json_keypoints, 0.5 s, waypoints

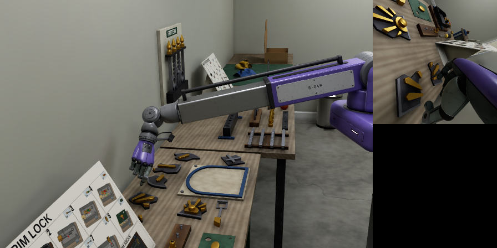R 858 -4 83, 36 0 -93, -1 100 0, 32, tips 15 12 110, 15 83 111, 6 37 87, -9 32 79, -18 32 71. Base. Camera 810 1298 716, -9 -94 -32, -99 10 -4
{"arm": {"points": [814.9, -4.3, 195.2, 858.3, -30.6, 83.3, 857.7, 21.8, 83.1], "thumb": [15.4, 12.2, 110.3], "index": [14.9, 82.7, 111.1], "middle": [6.1, 36.6, 87.1], "ring": [-8.7, 31.8, 78.6], "little": [-18.1, 32.4, 70.7]}, "base": [0.0, 0.0, 0.000]}

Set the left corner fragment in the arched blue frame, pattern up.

{"arm": {"points": [814.3, -6.7, 125.1, 855.1, -34.3, 12.5, 854.9, 18.4, 11.9], "thumb": [15.3, 11.8, 110.7], "index": [15.4, 83.3, 111.7], "middle": [6.1, 36.7, 87.1], "ring": [-8.8, 31.1, 77.2], "little": [-17.9, 32.8, 70.9]}}
